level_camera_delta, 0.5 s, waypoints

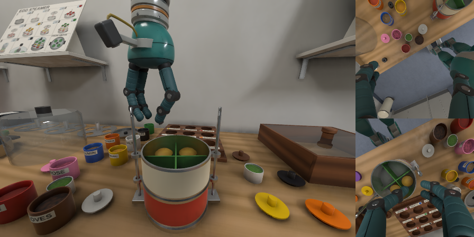R -53 50 232, -6 100 3, -86 -7 51, 24, tips 0 -21 145, 12 20 146, -12 19 146. L -273 -58 136, -1 100 -1, 72 0 -70, 126, tips 0 82 142, 12 -81 143, -12 -81 142. Base. Head 9 14. Camera 228, 0 25 97, 100 0 0

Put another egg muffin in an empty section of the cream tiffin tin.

R500450500496501493501t500500500i500501500m500500500 L499501501500500500499t500501500i500499499m500500500
